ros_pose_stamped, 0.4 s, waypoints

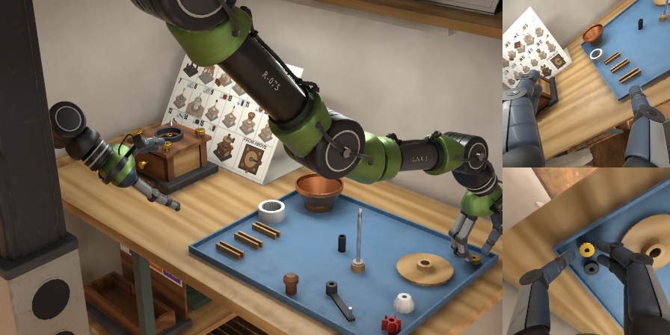R 686 -367 35, -5 2 -100, -91 41 6, 31, tips 0 -25 146, 12 23 147, -12 23 147. L 307 134 184, 88 -10 -46, -37 -76 -54, 126, tips 0 75 145, 12 -74 147, -12 -74 147. Base. Camera -569 -989 880, 64 64 -44, 70 -72 -3
right_pose: {position: {x: 0.6855, y: -0.3666, z: 0.0350}, orientation: {x: 0.541, y: -0.841, z: -0.023, w: 0.016}}
right_gripper: {position: 0.0309}
right_thumb: {thumb_x: 0.0000, thumb_y: -0.0248, thumb_z: 0.1457}
right_index: {index_x: 0.0115, index_y: 0.0232, index_z: 0.1470}
right_middle: {middle_x: -0.0115, middle_y: 0.0232, middle_z: 0.1469}
left_pose: {position: {x: 0.3072, y: 0.1343, z: 0.1840}, orientation: {x: -0.792, y: 0.319, z: -0.501, w: 0.140}}
left_gripper: {position: 0.1261}
left_thumb: {thumb_x: 0.0000, thumb_y: 0.0752, thumb_z: 0.1454}
left_index: {index_x: 0.0115, index_y: -0.0740, index_z: 0.1466}
left_middle: {middle_x: -0.0115, middle_y: -0.0740, middle_z: 0.1466}
base: {forward: 0.0000, left: 0.0000, turn_left: 0.000}

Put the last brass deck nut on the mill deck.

right_pose: {position: {x: 0.6851, y: -0.3664, z: 0.0251}, orientation: {x: 0.541, y: -0.841, z: -0.023, w: 0.015}}
right_gripper: {position: 0.0188}
right_thumb: {thumb_x: 0.0000, thumb_y: -0.0188, thumb_z: 0.1457}
right_index: {index_x: 0.0115, index_y: 0.0172, index_z: 0.1470}
right_middle: {middle_x: -0.0115, middle_y: 0.0172, middle_z: 0.1469}
left_pose: {position: {x: 0.3069, y: 0.1344, z: 0.1841}, orientation: {x: -0.792, y: 0.319, z: -0.501, w: 0.139}}
left_index: {index_x: 0.0115, index_y: -0.0741, index_z: 0.1465}
left_middle: {middle_x: -0.0115, middle_y: -0.0741, middle_z: 0.1465}
